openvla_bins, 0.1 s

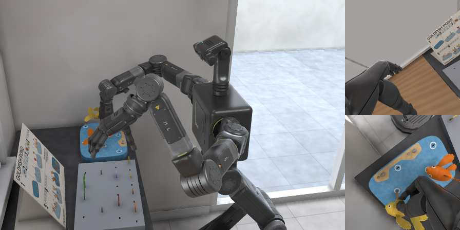R -358 -3 2048, -41 14 90, 22 97 -5, 0, tips 15 36 125, 17 52 126, 7 45 63, -11 43 56, -22 42 51. L -172 98 1125, -3 89 46, 98 -7 19, 96, tips 15 12 123, 21 -106 124, 4 -106 125, -13 -107 122, -28 -104 102. Base. Camera 1089, 3 -89 -46

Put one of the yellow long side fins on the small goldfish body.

128 128 128 128 128 128 0 128 127 128 128 128 128 128 128 128 128 128 128 128 128 128 128 128 128 128 128 128 255 128 128 128 128 128 128 128 128 128 128 128 128 128 128 128 128 128 128
